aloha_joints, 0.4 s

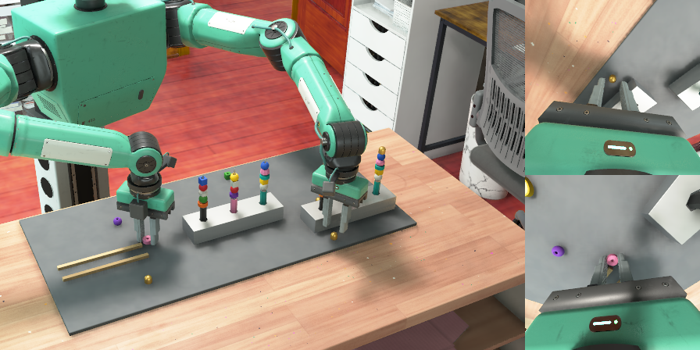R joints 110 45 -118 111 -81 73 -57, 542 -216 23, 0 0 -100, 88 48 0, 21. L joints 101 4 -121 38 -59 80 -47, 802 93 52, 1 -1 -100, -97 -24 -1, 29. Torso joints 675. Camera 1613 -985 1035, -58 60 -54, 70 71 4
[1.764, 0.064, -2.118, 0.667, -1.024, 1.393, -0.827, 0.27, 1.925, 0.781, -2.053, 1.940, -1.412, 1.270, -0.991, 0.19, 0.675]

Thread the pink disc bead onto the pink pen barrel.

[1.764, 0.064, -2.118, 0.667, -1.024, 1.393, -0.827, 0.27, 1.927, 0.783, -2.051, 1.942, -1.411, 1.271, -0.992, 0.16, 0.675]
